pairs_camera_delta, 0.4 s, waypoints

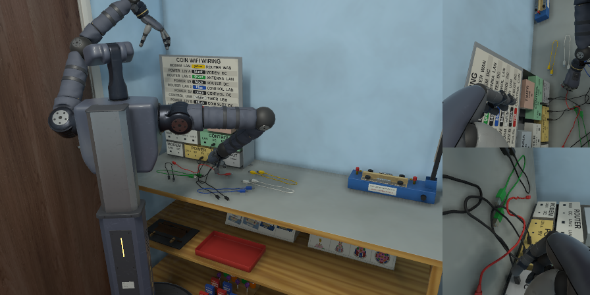R -5 94 1936, 37 44 82, -87 -14 47, 15, tips 15 26 124, 15 68 125, 6 43 74, -10 40 66, -21 39 59. L -308 -467 1713, -13 87 48, -98 -6 -18, 96, tips 15 12 123, 21 -106 124, 4 -106 125, -13 -107 122, -28 -104 102. Base. Camera 1599, -3 -94 -35

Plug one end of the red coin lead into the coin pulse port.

R: position x=+5 y=-11 z=+8 rotation rx=+1.2 ry=+3.4 rz=+2.0 grip=-6 thumb thumb_x=+0 thumb_y=+4 thumb_z=-1 index index_x=+1 index_y=-3 index_z=+0 middle middle_x=+0 middle_y=+0 middle_z=+0 ring ring_x=+0 ring_y=+0 ring_z=+0 little little_x=+0 little_y=+0 little_z=+0 | L: position x=+0 y=+0 z=+0 thumb thumb_x=+0 thumb_y=+0 thumb_z=+0 index index_x=+0 index_y=+0 index_z=+0 middle middle_x=+0 middle_y=+0 middle_z=+0 | base forward=+0 left=+0 turn_left=+0.0
